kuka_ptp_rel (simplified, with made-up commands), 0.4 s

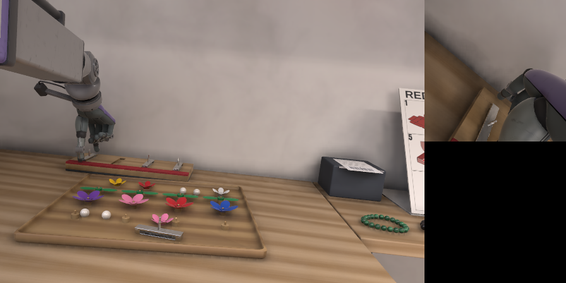R joints -17 85 248 -6 -48 10, 852 246 39, 0 0 -100, 99 16 0, 54, tips 15 -3 122, 15 97 121, 7 36 86, -9 31 76, -18 32 68. Torso joints 627. Base. Camera 107 -205 225, 97 18 -16, 20 -98 9

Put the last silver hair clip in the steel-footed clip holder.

PTP_REL {A1 0.01, A2 0.35, A3 -0.1, A4 0.04, A5 -0.35, A6 -0.07}
GRIP(53.7)
SET_middle({middle_x 0.0, middle_y -0.1, middle_z 1.0})
SET_ring({ring_x 0.6, ring_y 0.3, ring_z 1.3})
SET_little({little_x -0.4, little_y 0.0, little_z 2.0})
